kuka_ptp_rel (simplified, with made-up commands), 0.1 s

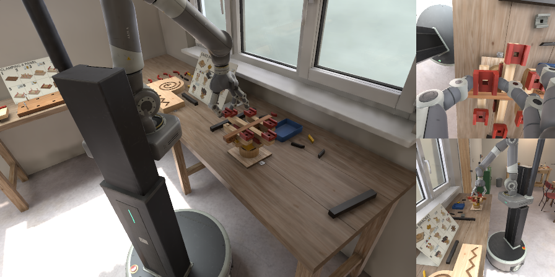R joints 28 -1 -13 138 -12 50 -27, 314 -217 232, 2 0 -100, 88 -48 2, 36, tips 0 -31 176, 30 95 176, 0 28 178, -30 95 176. Torso joints 794. Base. Camera -518 -621 754, 69 43 -58, 45 -89 -11

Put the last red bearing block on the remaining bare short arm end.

PTP_REL {A1 0.21, A2 1.03, A3 -0.24, A4 0.45, A5 0.92, A6 -1.64, A7 -0.14}
GRIP(21.1)
